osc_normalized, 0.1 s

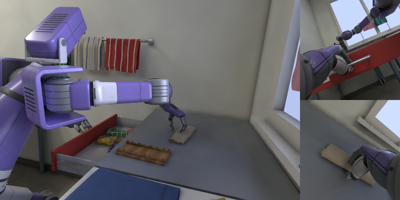R 650 -283 806, 6 -7 -100, 26 -96 8, 33, tips 15 23 125, 21 72 125, 4 69 125, -12 72 122. L 403 177 697, 6 -79 -62, -26 58 -77, 0, tips 14 -45 122, 21 -55 125, 4 -51 123, -12 -48 120. Base. Camera -189 -773 1157, 76 62 -21, 64 -76 6

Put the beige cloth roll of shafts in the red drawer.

[0.000, 0.000, 0.000, 0.000, 0.000, 0.000, 0.27, 0.000, 0.000, 0.000, 0.000, 0.000, 0.000, 0.000, 0.000, 0.000, 0.000, 0.000, 0.000, 0.000, 0.000, 0.000, 0.000, 0.000, 0.000, 1.00, 0.000, 0.000, 0.000, 0.000, 0.000, 0.000, 0.000, 0.000, 0.000, 0.000, 0.000, 0.000, 0.000, 0.000, 0.000]
